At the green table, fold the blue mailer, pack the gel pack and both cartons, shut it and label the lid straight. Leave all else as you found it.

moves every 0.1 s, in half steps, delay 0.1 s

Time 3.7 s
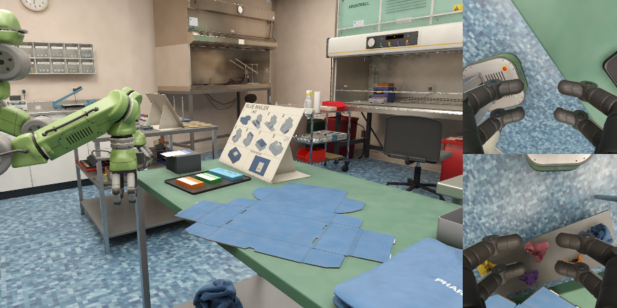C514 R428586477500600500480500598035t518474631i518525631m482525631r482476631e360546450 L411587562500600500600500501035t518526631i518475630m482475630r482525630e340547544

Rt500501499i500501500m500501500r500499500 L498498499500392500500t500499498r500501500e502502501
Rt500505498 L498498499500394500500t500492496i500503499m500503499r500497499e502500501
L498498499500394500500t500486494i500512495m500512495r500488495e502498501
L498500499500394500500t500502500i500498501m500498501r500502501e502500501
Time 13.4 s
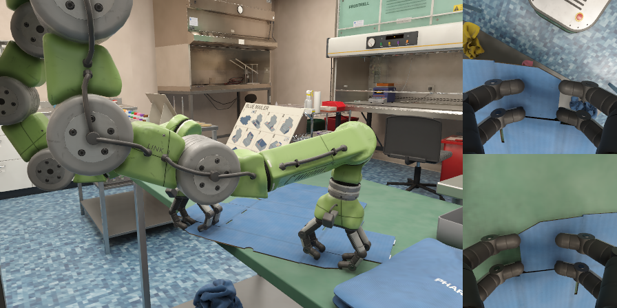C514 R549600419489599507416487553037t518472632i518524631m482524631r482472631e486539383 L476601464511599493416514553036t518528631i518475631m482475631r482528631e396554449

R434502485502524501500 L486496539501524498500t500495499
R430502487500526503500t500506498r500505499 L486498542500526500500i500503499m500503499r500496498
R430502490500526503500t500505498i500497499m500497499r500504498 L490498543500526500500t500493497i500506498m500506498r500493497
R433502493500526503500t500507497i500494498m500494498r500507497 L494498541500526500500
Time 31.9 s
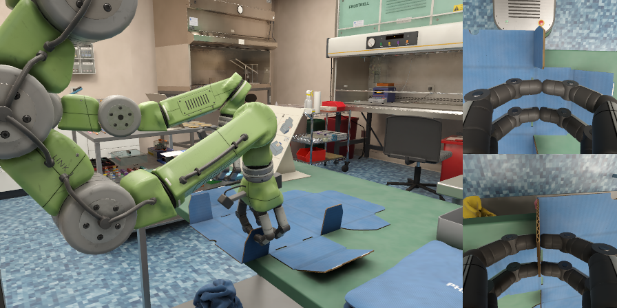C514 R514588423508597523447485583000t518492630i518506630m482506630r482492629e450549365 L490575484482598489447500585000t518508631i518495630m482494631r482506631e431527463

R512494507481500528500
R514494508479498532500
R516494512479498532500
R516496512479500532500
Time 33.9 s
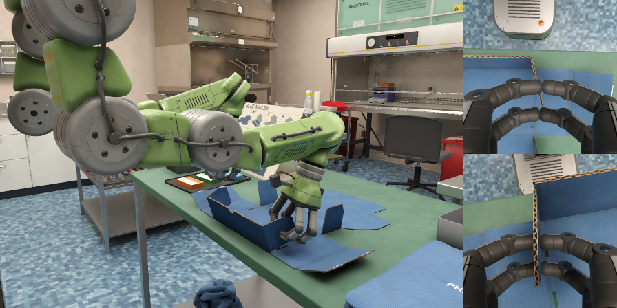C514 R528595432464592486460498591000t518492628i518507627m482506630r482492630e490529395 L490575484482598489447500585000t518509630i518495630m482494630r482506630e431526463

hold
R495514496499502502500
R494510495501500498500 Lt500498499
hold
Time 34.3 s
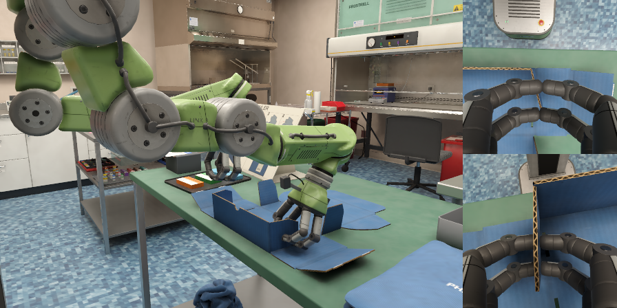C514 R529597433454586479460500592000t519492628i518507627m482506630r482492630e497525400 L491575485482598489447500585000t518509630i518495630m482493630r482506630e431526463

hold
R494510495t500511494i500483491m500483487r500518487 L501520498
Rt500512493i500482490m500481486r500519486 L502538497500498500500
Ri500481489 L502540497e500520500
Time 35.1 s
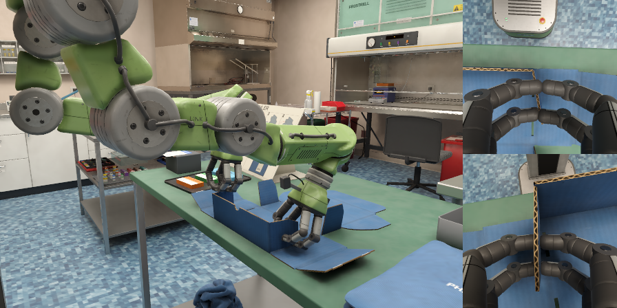C514 R529597433454586479459500591000t519492628i518507627m482506630r482492630e498525401 L492583484483598489446500584000t518508630i518495630m482492630r482505627e431530462

Rt500499500i500499500m500500499r500499500 L498510493r500500502
R497504498t500498500i500501500m500501500
Rt500498500i500502500m500502499r500498499
Rt500498500i500503500m500502499r500498499
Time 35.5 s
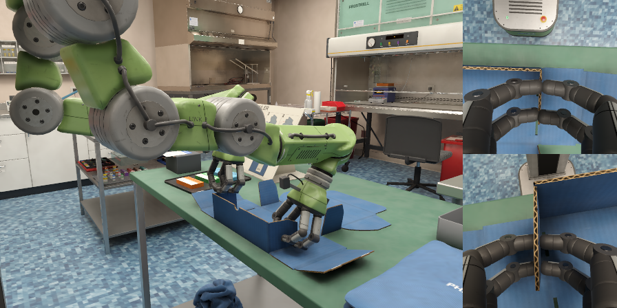C514 R529597432454586479459500591000t519491629i518507628m482507631r482491631e497525400 L493583482483598489446500584000t518509630i518495630m482493630r482505627e431530462

Rt500495501i500505501m500506500r500495500
Ri500506501m500507500r500495500
Rt500497501i500505502m500505501 Lm500502499
Rt500499501
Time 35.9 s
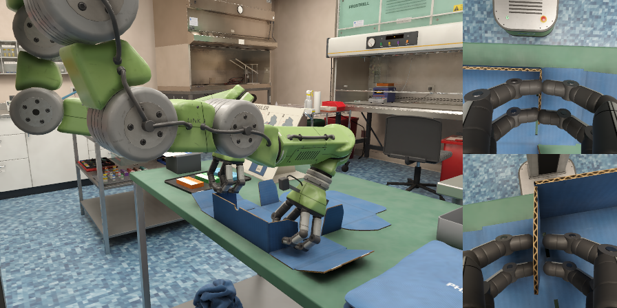C514 R528598432454587479459501591010t519486629i518512629m482512630r482487630e497526400 L493583482483598489446500584000t518509630i518495630m482493630r482505627e431530462

R502498501501500498500t500498501i500503502m500503501r500498501
R520494507509498494500t500494501i500507501m500507500r500494501
R538488516518498489500t500494500
R549484521522496484500
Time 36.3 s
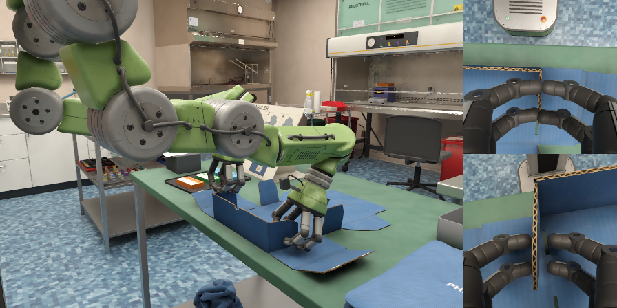C514 R530597433456588481459499591018t519483631i518517631m482517631r482483631e497526400 L493583482483598489446500584000t518509630i518495630m482492629r482505626e431530462

R549484521522494484500
R548480526518494489500
R544478528513492492500
R543476530510492493500
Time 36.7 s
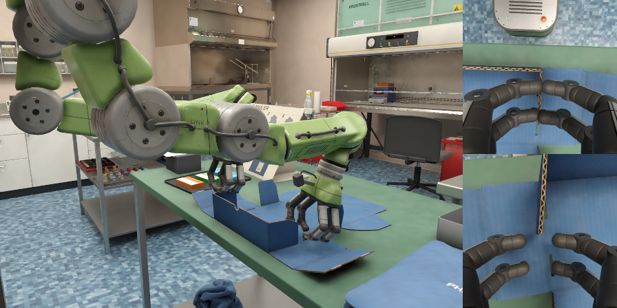C514 R540595437465593492456490589026t519479630i518521631m482521630r482479631e499527399 L493583482483598489446500584000t518509630i518495630m482492629r482505626e431530462

R542476531510492493500
R542474531510492493500
R538476529509492494500
R522484517507494498500
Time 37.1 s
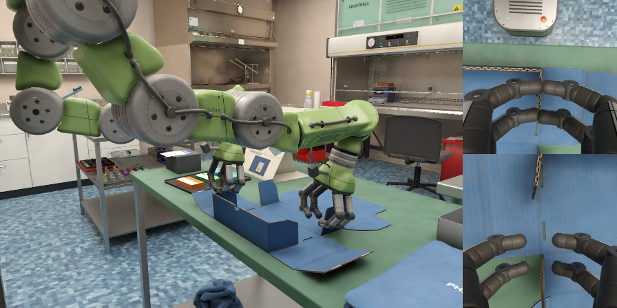C514 R551589445470595498449485585027t519479630i518521631m482521630r482479631e506522403 L493583482483598489446500584000t518509630i518495630m482492629r482505626e431530462

hold
hold
R496498499
hold
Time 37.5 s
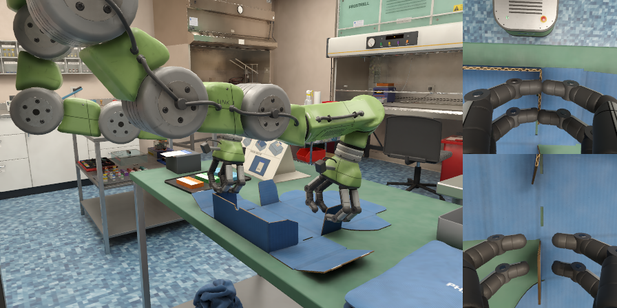C514 R554587447471596500447483583027t519479630i518521631m482521630r482479631e508520404 L493583482483598489446500584000t518509630i518495630m482492629r482505626e431530462

hold
hold
R496500499
hold
hold
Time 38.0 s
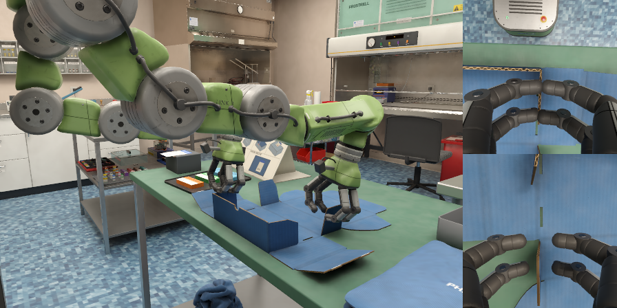C514 R554588448471596500447483583027t519479630i518521631m482521630r482479631e508520404 L493583482483598489446500584000t518509630i518495630m482492629r482505626e431530462

Lt500498499
hold
R505498504t500506500i500495500m500495500r500506499
R517498510
R526500515498502499500t500505500i500495500m500495500
R530500517t500503500i500495500m500495500r500504500
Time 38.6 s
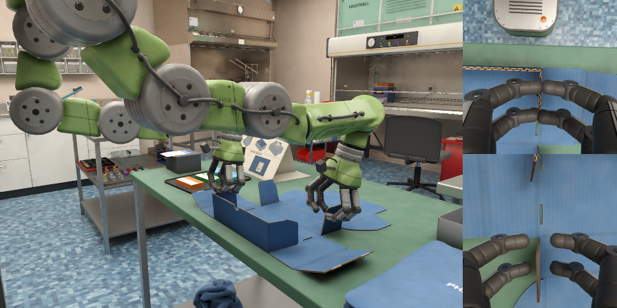C514 R555588448471596500447483583021t519482630i518519631m482519631r482482631e510518406 L493583482483598489446500584000t518508630i518495630m482492629r482505626e431530462

R522500514
Rt500498500i500498500m500499500r500501500
Rt500502498i500494497m500494497r500506497
Rt500499500i500499500m500499500r500501500 Lt500499499
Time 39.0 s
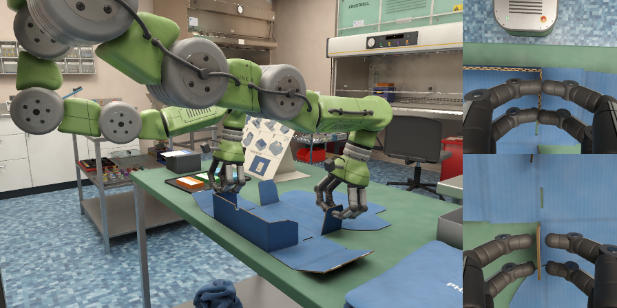C514 R561588451471596500447484584012t519485630i518513631m482514630r482486630e516512409 L493583482483598489446500584000t518508630i518495630m482492629r482505626e431530462

Rt500503499i500496498m500496498r500504498
Rt500501501i500499501m500500501r500500501 Lm500503499
Rt500505501i500496501m500496501r500503501
Rr500503502
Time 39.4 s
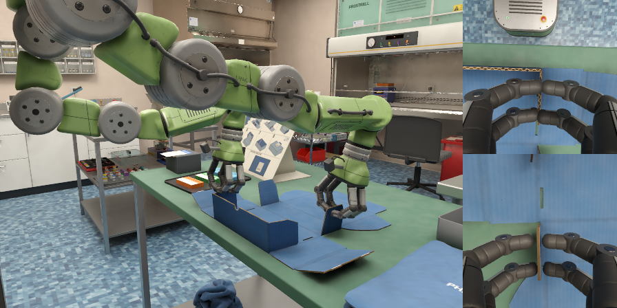C514 R560588451471596500447484584007t519487630i518510629m482511629r482490629e515512409 L493583482483598489446500584000t518509630i518496630m482492629r482505626e431530462

Rt500505501i500496501m500496501r500504501
Rt500505500i500499500m500495500r500499500
R496498499502500494500t500500499i500498499m500499499r500502499
R489496494508500486500t500503496i500492495m500493495r500508495
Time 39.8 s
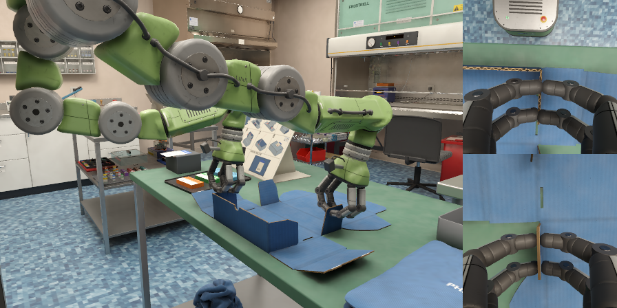C514 R561588451471596500447484584000t519492631i518508631m482508631r482491631e515512409 L493583482483598489446500584000t518509630i518496630m482492629r482505626e431530462

R484494491513500480500t500507494i500487491m500488491r500514491
R480492487516500475500t500509494i500485490m500486490r500516489e430584453
R478490486520500470500i500486491m500487491r500516490e427584451
R476492485521500468500e425576449
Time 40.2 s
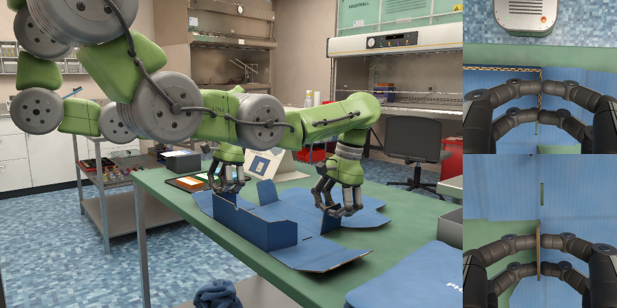C514 R559587451485599508445485582000t519492629i518507630m482506630r482492630e504526402 L493584482483598489446500584000t518509630i518496630m482492630r482505627e431531462

R478492486521498468500t500508496e427564451
R480496487520498467500e429558452
R480500487520498467500i500486492
R478502489521498468500 Lm500504499
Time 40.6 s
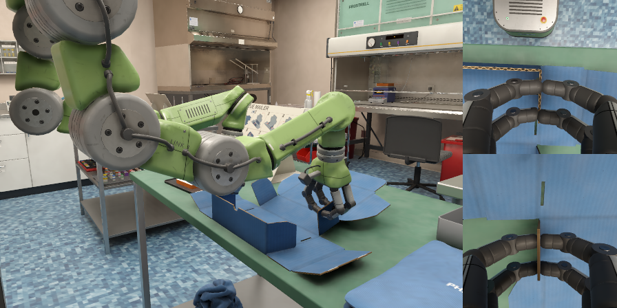C514 R555586448508597522442486580000t519492629i518507629m482506630r482492631e488541391 L492584482483598489446500584000t518509630i518496630m482492630r482505627e431531462

R478502489521498468500
R481506488517498470500t500507496r500517488
R483510490512498477500 Lr500499502
R483518492500496493500
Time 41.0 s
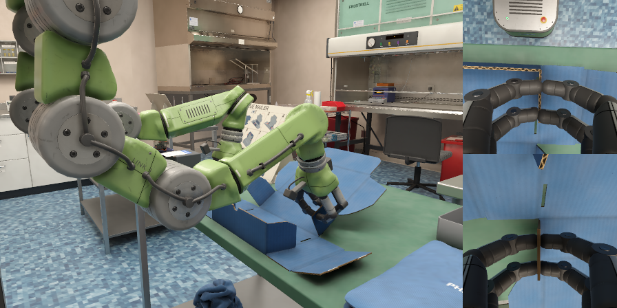C514 R552585446528589535439488578000t519493629i518507629m482506630r482492631e473550381 L492584482483598489446500584000t518509630i518496630m482492630r482505627e431531462

R484526495483492512500
R482534494472492524500
R480542493470492527500
R479548492466492529500t500508495i500485490r500516491
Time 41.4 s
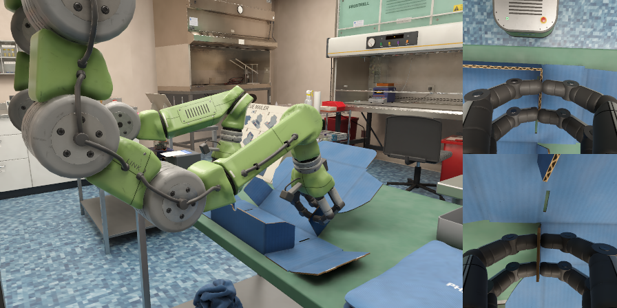C514 R550586445525592530437492577000t519493629i518507630m482506628r482491630e474549382 L492584482483598489446500584000t518509630i518496630m482492631r482505628e431531462

R479550492466492529500
R480550493468494526500 Lr500500501
R482550491473496522500
R484548491485498506500 Lm500503498
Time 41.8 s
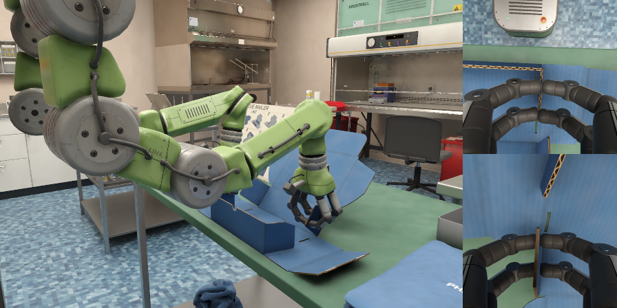C514 R547590443509599513435496576000t519492629i518507630m482507627r482491629e482543390 L492584482483598489446500584000t518509630i518496630m482492631r482505628e431531462

R486546492501500488500
R488546493510500480500
R490544493511500478500
R496536495506500485500 Lt500498499
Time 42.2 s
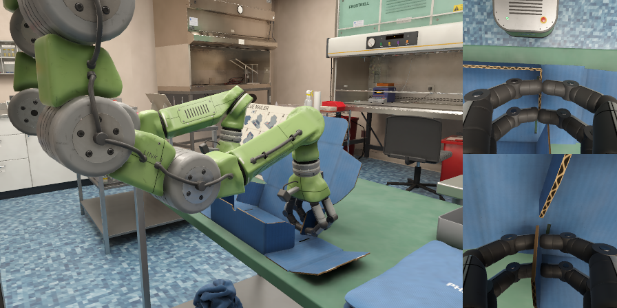C514 R544594442511599510435500576000t519492629i518507629m482507627r482492628e477546387 L492584482483598489446500584000t518509630i518496630m482492630r482505628e431531462

R500530497501500496500
hold
R503526500
hold
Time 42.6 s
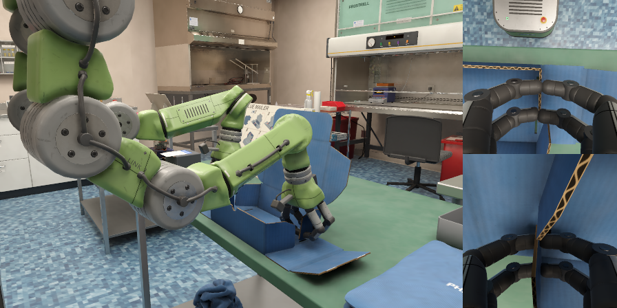C514 R543596441521596516435502576000t519492629i518507629m482507627r482492628e472550384 L492584482483598489446500584000t518508630i518495630m482492630r482505628e431531462

R503526500498500503500t500507496i500488493m500489496r500513495
R503524500499500502500t500506497i500489495r500512496
Rm500490497
R503520500497500500500t500505497i500490495r500511496
